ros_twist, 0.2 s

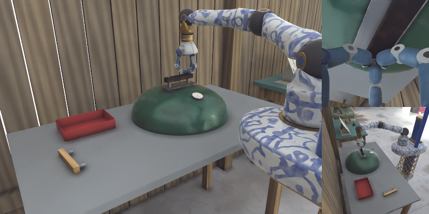R 655 -50 192, -2 -2 -100, 100 -8 -1, 10, tips 0 -14 131, 10 5 130, -12 7 131. Base. Camera -258 720 481, 78 -52 -36, -56 -82 -3

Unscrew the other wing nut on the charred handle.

twist: {linear: {x: 0.002, y: -0.001, z: 0.000}, angular: {x: -0.02, y: 0.00, z: 0.03}}
gripper: {position: 0.000}
thumb: {thumb_x: 0.000, thumb_y: 0.000, thumb_z: 0.000}
index: {index_x: 0.000, index_y: 0.000, index_z: 0.000}
middle: {middle_x: 0.000, middle_y: 0.000, middle_z: 0.000}
cmd_vel: {linear: {x: 0.000, y: 0.000}, angular: {z: 0.00}}
